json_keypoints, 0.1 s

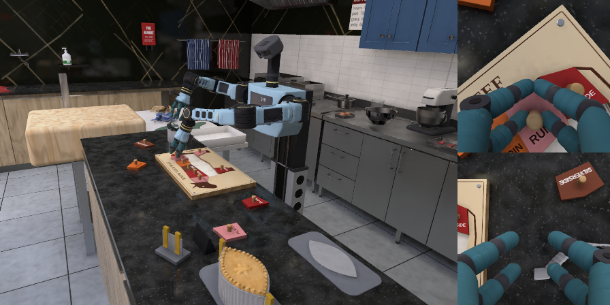R 448 -332 182, 42 1 -91, 0 -100 -1, 27, tips 19 -22 131, 19 22 131, -19 22 131, -19 -22 131. L 537 -107 57, 30 -25 -92, -64 -76 -1, 0, tips 19 6 130, 19 -7 130, -19 -12 131, -19 14 131. Base. Camera 1043 1321 612, -46 -82 -34, -88 48 3
{"right": {"points": [397.3, -333.0, 290.9, 447.6, -308.4, 182.1, 447.8, -355.8, 181.9], "thumb": [18.6, -21.9, 131.1], "index": [18.6, 21.6, 131.1], "middle": [-18.6, 21.8, 130.9], "ring": [-18.6, -21.8, 131.0]}, "left": {"points": [500.9, -77.3, 167.7, 530.8, -114.8, 57.3, 543.6, -99.5, 57.4], "thumb": [18.6, 6.4, 130.3], "index": [18.6, -6.8, 130.5], "middle": [-18.6, -11.8, 131.4], "ring": [-18.6, 14.3, 130.9]}, "base": [0.0, 0.0, 0.000]}

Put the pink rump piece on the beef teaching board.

{"right": {"points": [397.2, -332.5, 291.0, 447.5, -308.3, 182.2, 447.8, -355.3, 182.0], "middle": [-18.6, 21.6, 130.8], "ring": [-18.6, -21.3, 131.0]}, "left": {"points": [501.1, -76.5, 161.0, 531.0, -114.0, 50.6, 543.9, -98.7, 50.7], "thumb": [18.6, 4.3, 129.5], "index": [18.6, -3.4, 129.3], "middle": [-18.6, -5.4, 128.8], "ring": [-18.6, 8.2, 128.9]}, "base": [0.1, -0.2, 0.000]}
